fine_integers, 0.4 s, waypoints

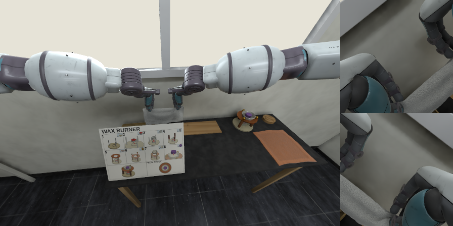R 679 -100 271, 0 0 -100, 99 16 0, 3, tips 22 51 151, 30 74 154, 6 73 153. L 677 65 272, 1 1 -100, -99 16 -1, 0, tips 23 -51 151, 30 -71 154, 6 -69 153. Base. Head -5 42. Camera 159 -7 693, 74 -6 -67, -9 -100 0
67899,-9961,27089,-20332,-23933,-47,267,2246,5061,15090,2974,7386,15376,586,7349,15293,67704,6550,27225,-20301,23865,0,0,2264,-5058,15135,3013,-7092,15393,598,-6940,15256,0,0,0,-872,7333

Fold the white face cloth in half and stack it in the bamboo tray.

67877,-9991,27130,-20467,-23983,-140,0,2371,6767,14387,2929,6023,14884,662,7058,15105,67697,6593,27219,-20292,23863,6,6,2431,-6766,14481,2939,-5691,14870,621,-6543,15075,212,6468,-19,-872,7333
